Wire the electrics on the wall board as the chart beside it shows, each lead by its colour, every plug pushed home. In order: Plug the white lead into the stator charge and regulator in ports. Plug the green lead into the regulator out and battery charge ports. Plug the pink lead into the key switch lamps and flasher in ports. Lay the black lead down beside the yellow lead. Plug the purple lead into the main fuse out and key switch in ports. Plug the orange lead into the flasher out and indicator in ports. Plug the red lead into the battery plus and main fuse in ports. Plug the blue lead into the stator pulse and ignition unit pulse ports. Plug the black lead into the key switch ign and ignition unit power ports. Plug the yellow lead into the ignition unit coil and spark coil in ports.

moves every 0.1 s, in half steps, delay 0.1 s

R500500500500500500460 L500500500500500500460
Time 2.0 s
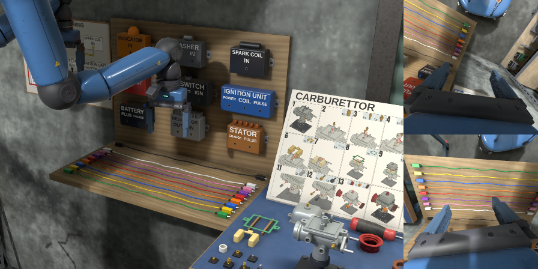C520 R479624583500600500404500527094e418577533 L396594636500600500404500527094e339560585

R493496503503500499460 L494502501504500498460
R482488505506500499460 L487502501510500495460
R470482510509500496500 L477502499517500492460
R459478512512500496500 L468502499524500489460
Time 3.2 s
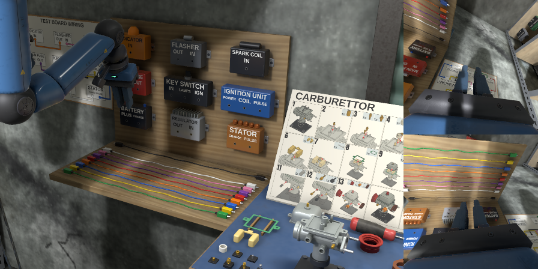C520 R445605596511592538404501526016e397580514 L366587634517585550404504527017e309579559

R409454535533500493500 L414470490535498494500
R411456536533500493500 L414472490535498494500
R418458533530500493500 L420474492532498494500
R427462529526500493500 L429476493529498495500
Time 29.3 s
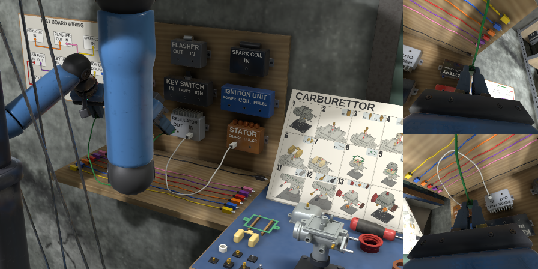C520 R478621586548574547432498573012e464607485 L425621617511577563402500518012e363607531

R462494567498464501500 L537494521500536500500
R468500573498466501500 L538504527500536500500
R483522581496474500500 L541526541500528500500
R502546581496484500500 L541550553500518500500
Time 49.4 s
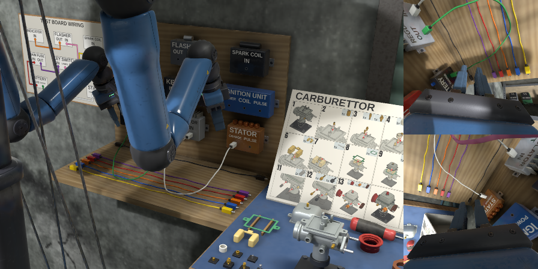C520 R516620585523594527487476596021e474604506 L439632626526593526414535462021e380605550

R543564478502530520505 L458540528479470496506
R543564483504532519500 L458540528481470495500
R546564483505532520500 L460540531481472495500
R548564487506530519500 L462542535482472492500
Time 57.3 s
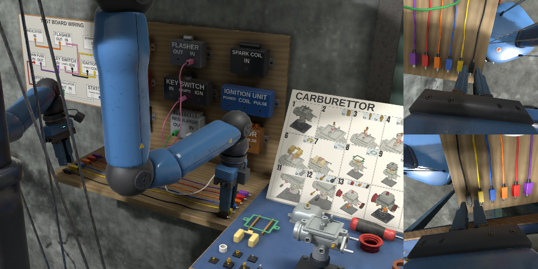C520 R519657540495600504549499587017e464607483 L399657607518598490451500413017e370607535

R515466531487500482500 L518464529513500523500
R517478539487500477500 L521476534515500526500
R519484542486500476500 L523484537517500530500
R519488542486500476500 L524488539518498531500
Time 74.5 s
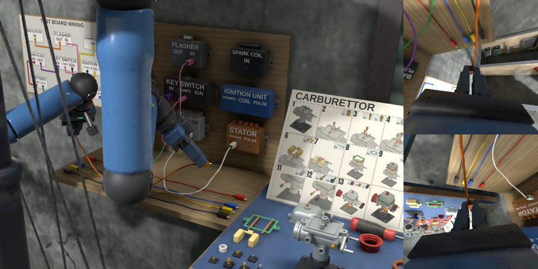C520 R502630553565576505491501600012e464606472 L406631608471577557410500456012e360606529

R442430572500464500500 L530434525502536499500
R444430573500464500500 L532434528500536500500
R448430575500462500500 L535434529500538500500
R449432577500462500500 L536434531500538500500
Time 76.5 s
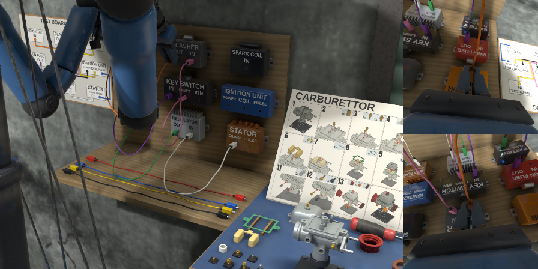C520 R480580626531577556413500549012e463591536 L441580648531576556412500548012e394596572

hold
hold
hold
R504500507 L504500507
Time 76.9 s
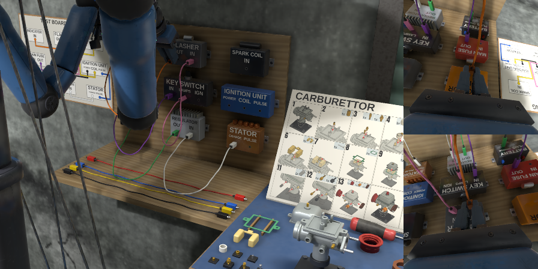C520 R480580626531577556413500549012e463591536 L441580647531576556412500548012e394596572

R509500516 L508502514499502503500
R511500519 L510500517
R510500517 L511500519
R511500519 L511500519
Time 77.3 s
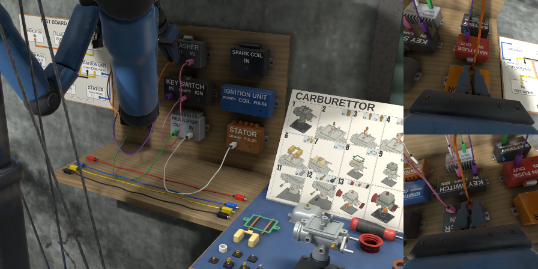C520 R482580629531577555413500549012e464589538 L442580650531577556413500549012e395595574

R513504523 L513506523
R516506528 L515508526
R517506530 L516508528
R516508528 L516510528
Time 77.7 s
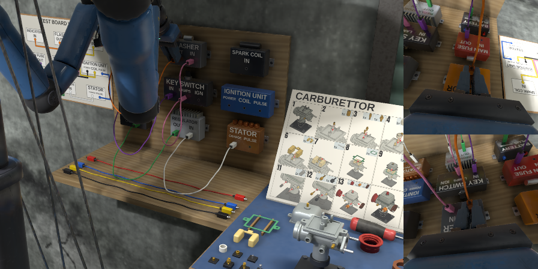C520 R482580630531578555413500549012e464588539 L443580652531577555413499549012e396594575

hold
hold
hold
R506504510 L505506509
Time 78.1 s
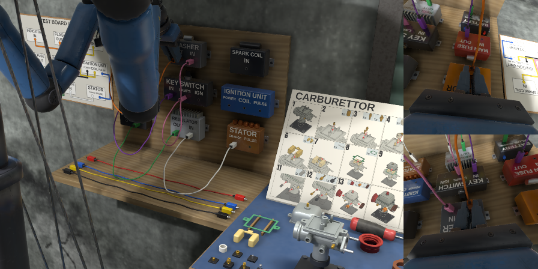C520 R483580630531578554413501549012e465588540 L443580652530578555413499549012e396594576

R500502500 L499502498
R499500498 L498500497
R499500498
hold
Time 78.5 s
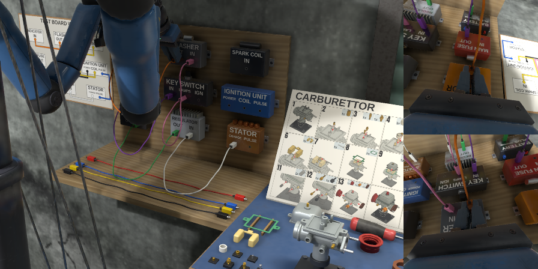C520 R483580630531577555413500549012e464589539 L443580652531577556413500549012e396594575

hold
R500500500500500500510 L502500499500500500510
R499500498500500500509 L501500497500500500509
R499500498
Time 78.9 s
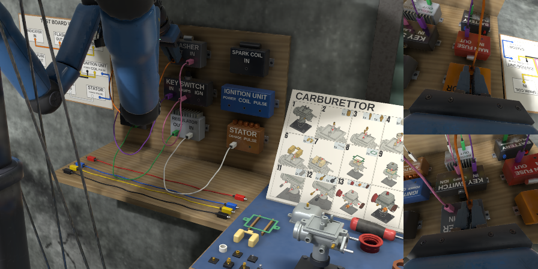C520 R483580630531577556413500549012e464589539 L443580652531577556413499549012e396595575

hold
hold
hold
R495496491 L493496492
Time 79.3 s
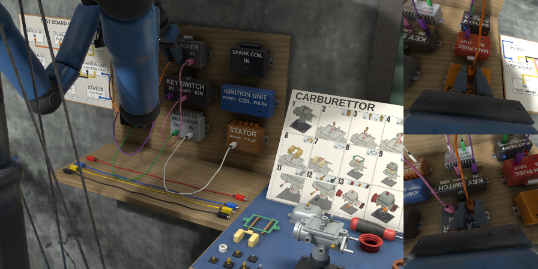C520 R482580630531577556413500549021e464589538 L443580652531577556413499549021e396595575

R487488477 L486488478
R480482461 L477482463
R476480445503502501500 L469482449502498499500
R481488430504508500500 L461494444503492498500
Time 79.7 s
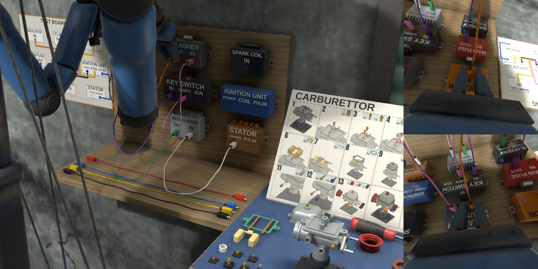C520 R479577624531577556413500549021e463590537 L439577646531577556413500549021e395596573

R493504414505516497500 L454512443505484497500
R507520407507522496500 L449534446505478497500
R521536403507528496500 L448550453505472497500
R530548407505532497500 L454560459503468498500
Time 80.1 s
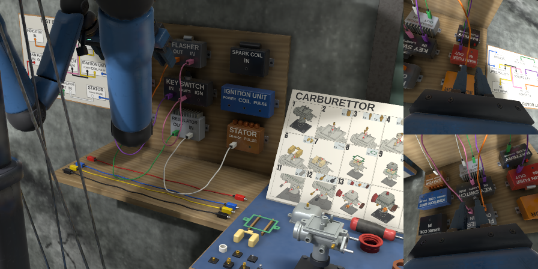C520 R479579605540573555420499560021e460597525 L429582634525574563407500537021e388602561

R538556412502536499500 L459568463500466500500
R541566417500538500500 L466572468498466501500
R543572425498538501500 L469576474498466501500
R544576432498538501500 L472576474498466501500
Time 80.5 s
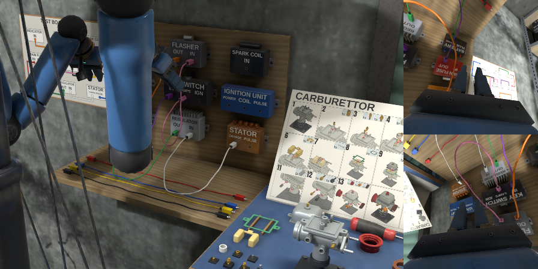C520 R487593586554572544439498579021e462604505 L421597626508573567401500512021e377606544

R544580436498538501500 L473576476498466501500
R545580441498536501500 L474574478498466501500
R544582443497536502500 L477576479497466499500
R545584445497538504504 L478576480497468499507
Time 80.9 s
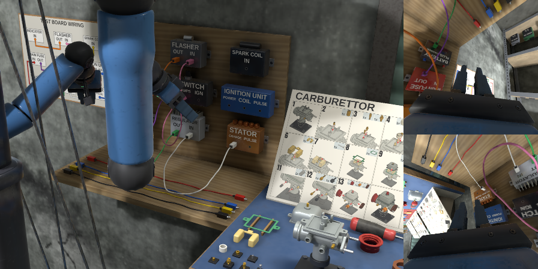C520 R497610573563573527463498593021e464607489 L415614621490574566401500486021e368607535

R547582448499538503500 L477576483497468499500
R548582450499536503500 L479576482497466499500
R549584452497536504500 L480576484497466499500
R551586455497536504500 L482578489497468499500
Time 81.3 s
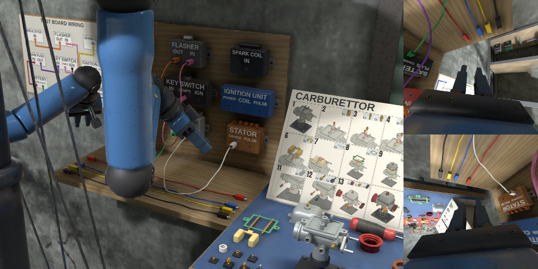C520 R507629561566575507491499600025e464607481 L410631617474575561408500461026e365607533

R553586463499536503500 L485580497497468499500
R554582477499532503500 L493576508499470498500
R557576495499528503500 L501570522499474498500
R553562516501522502500 L512558534497480499500
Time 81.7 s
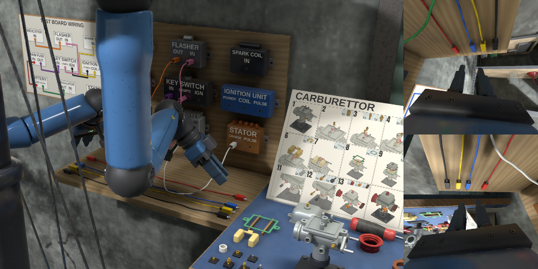C520 R519647554564576489517500599025e464607482 L407648618462576552420500441028e368607535

R543542540500512500500 L522540547497490499500
R533524550 L528524551499496498500
R525514545 L524516544
R517508530 L517508530
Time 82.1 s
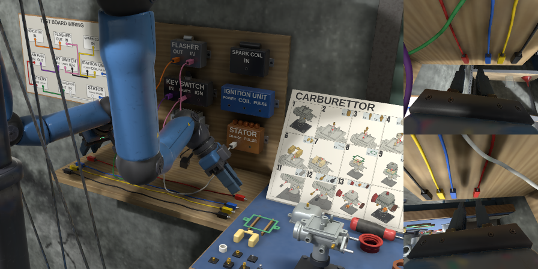C520 R528656562562576484525500597025e467606494 L412656628458577548425499434028e378606544

R508502514 L507502512
hold
hold
hold
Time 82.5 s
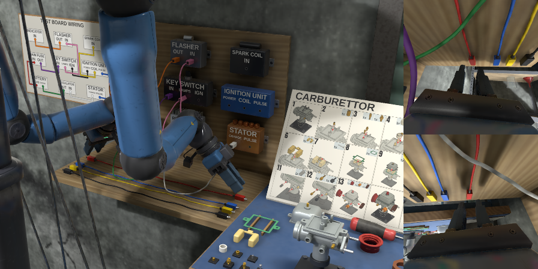C520 R530657565563576484525500597025e469606499 L413657631458577548424500435028e381606547

hold
hold
hold
R498512501501498502500 L501514497500504500500
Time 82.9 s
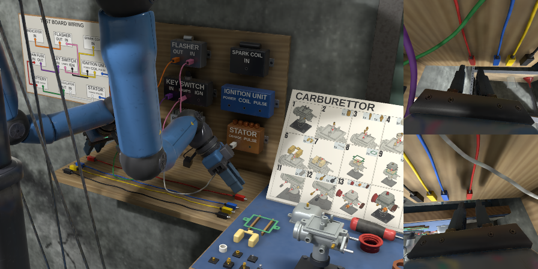C520 R530657565563576484524500597025e469606499 L413657631458577548424500435028e381606547

R498526501501496502500 L501528497503506501500
R500530500 L501530497
R500526500 L500524500
R500514500 L501514502
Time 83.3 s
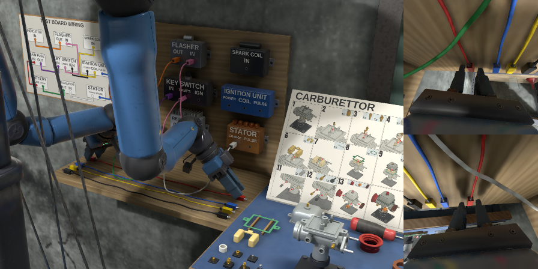C520 R530662565562577485523500597025e469606499 L414663630459576550423500437028e380606546

L500504500
hold
R499500498500500500475 L499498498500500500472
hold
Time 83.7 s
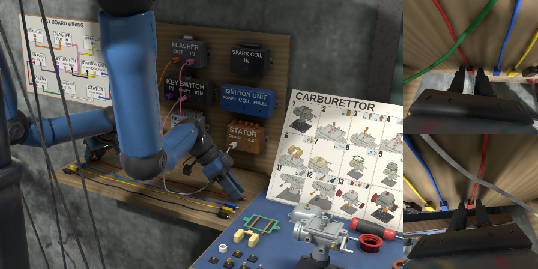C520 R530663565562577486523500597025e469606499 L414664630459576550423500437028e380606546

hold
hold
hold
hold
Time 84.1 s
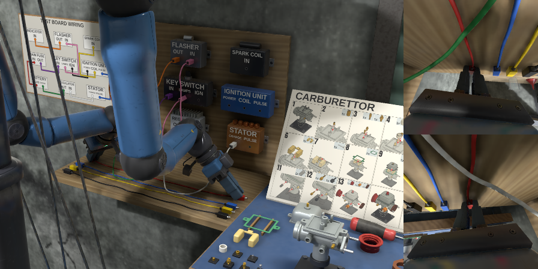C520 R530663565562577485523500597012e469606499 L414664630459576550423500437012e380606546

hold
hold
R500480500 L500480500
R499458498 L499460498
R494446490500498500500 L494446490
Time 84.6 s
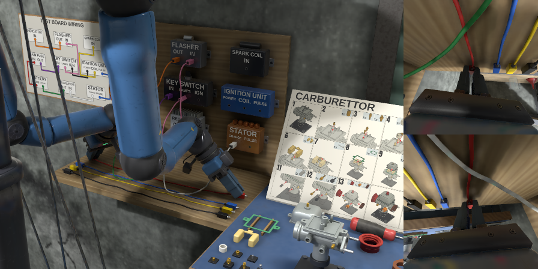C520 R530660565562577486523500597012e469606498 L414661630459576550423500437012e380606546

R486444476 L486444476
R473452451500496500500 L474452453
R461466430499494498500 L461464430500498500500
R451474417499492498500 L451474417
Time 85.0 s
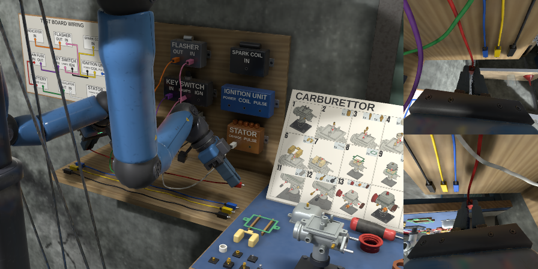C520 R525650558562577488520500598012e466607491 L410650623460577550423501437012e375607541

R442474418500488500500 L450480416
R435468445503480501500 L457478432502504499500
R429458476505472502500 L466476452504510495500
R429452503509466504500 L476476474504514495500
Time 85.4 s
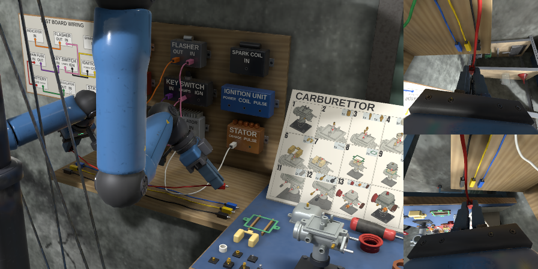C520 R512643544563577497507498600012e461606470 L400644607462576552421502438012e361606530

R430452523509464504500 L485476490504516495500
R433454535507464505500 L491476500505516493500
R432454543508464507500 L495478503505516493500
R431456545508464507500 L497480504505518493500
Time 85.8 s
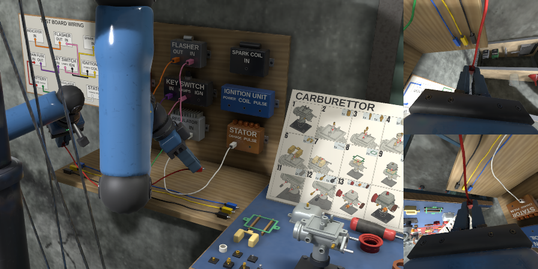C520 R497632549559579518481491598012e464604460 L397639605472576558415509448012e351604522

R429458549508464507500 L498482505505518493500
R429460554508464509500 L501486506504516491500
R428464556508464509500 L506488506504516491500
R425468558507464508500 L507492508504518491500
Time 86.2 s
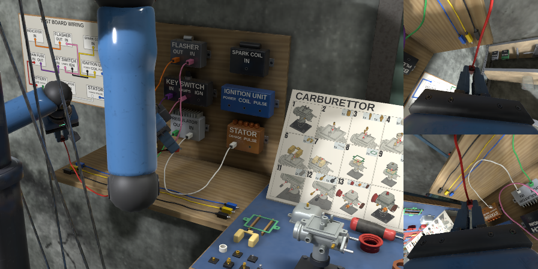C520 R482623559547580537457484589012e468605463 L397636606485576564410515460012e347602517

R423472559507464508500 L509496509504518491500
R422476562506464510500 L510500506504516491500
R421478563506464510500 L512500505504516491500
R419480564506464510500 L512504505501518490500
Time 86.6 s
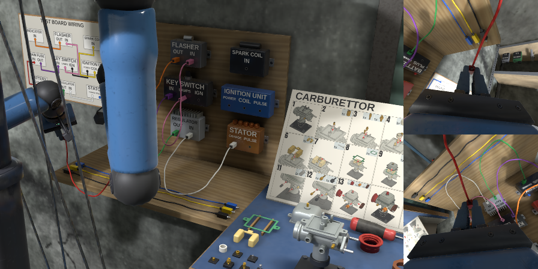C520 R465617572530581551436477573012e467606472 L399635607498574567407522473012e345600511

R420482566506464510500 L513506507501518490500
R421484567504464511500 L515508506501518490500
R417486569503464510500 L516510507501518490500
R416486570503464510500 L517510509501520490500
